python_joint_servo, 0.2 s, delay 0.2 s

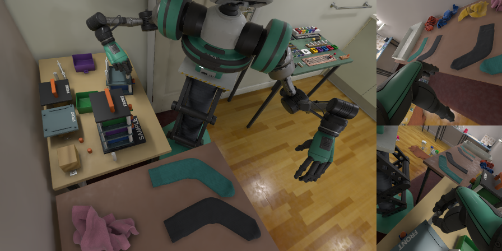R joints -45 31 61 133 103 -101 -53, 177 -355 965, -17 16 -97, 54 84 5, 7, tips 15 34 124, 23 55 125, 6 57 125, -10 43 56, -22 42 51. L joints -3 43 39 127 56 -97 3, 381 430 1037, 0 0 -100, -100 0 0, 96, tips 15 12 123, 21 -106 124, 4 -106 126, -13 -107 122, -28 -104 102. Torso joints 296. Base. Camera 825 50 1599, -60 -5 -80, -32 93 18
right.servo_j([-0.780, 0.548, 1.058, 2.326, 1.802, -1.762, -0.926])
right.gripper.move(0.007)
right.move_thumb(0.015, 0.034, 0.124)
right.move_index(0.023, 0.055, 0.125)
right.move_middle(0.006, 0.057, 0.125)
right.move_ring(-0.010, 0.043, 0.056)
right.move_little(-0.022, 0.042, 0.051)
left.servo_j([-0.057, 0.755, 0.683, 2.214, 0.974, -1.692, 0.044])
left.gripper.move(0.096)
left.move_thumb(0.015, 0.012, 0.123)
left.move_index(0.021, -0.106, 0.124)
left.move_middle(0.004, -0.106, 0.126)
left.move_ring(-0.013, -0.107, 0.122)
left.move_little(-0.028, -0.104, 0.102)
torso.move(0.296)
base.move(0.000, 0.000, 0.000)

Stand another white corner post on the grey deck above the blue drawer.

right.servo_j([-0.803, 0.525, 1.013, 2.318, 1.761, -1.771, -1.012])
right.gripper.move(0.000)
right.move_thumb(0.015, 0.046, 0.120)
right.move_index(0.022, 0.050, 0.123)
right.move_middle(0.006, 0.051, 0.122)
